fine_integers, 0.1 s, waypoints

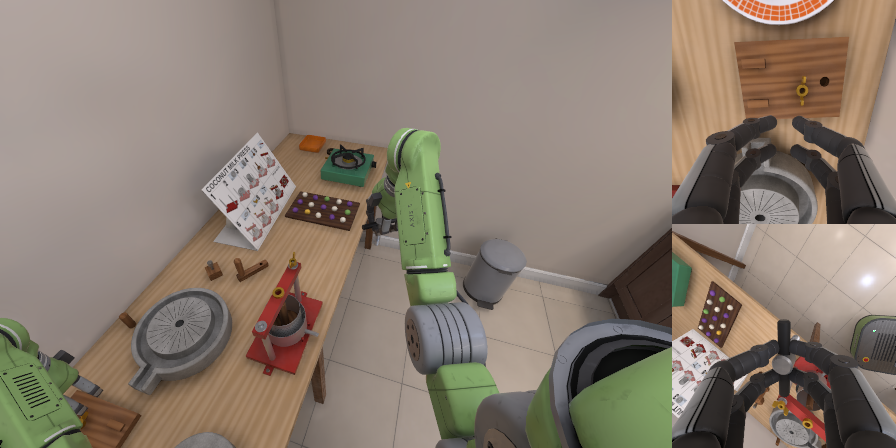R 592 -286 343, 31 1 -95, -95 -5 -31, 7, tips 19 -11 146, 18 12 146, -18 11 146, -18 -12 146. L 469 458 124, 0 -1 -100, 59 81 -1, 16, tips 19 16 146, 18 -16 147, -18 -16 146, -18 16 146. Base. Camera 113 -23 849, 69 -21 -69, -29 -96 0
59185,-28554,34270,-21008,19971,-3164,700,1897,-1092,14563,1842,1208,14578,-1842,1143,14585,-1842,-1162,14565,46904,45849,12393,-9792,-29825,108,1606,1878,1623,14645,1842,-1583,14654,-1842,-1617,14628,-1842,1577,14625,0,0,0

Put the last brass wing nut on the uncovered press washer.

59176,-28514,34335,-21068,19934,-3142,0,1813,1328,13190,1742,-2602,11976,-1942,-2647,11988,-1942,2349,12366,45224,50936,9708,-9956,-29753,1,1695,1876,1630,14644,1842,-1652,14662,-1842,-1671,14621,-1842,1566,14629,-15,4,0
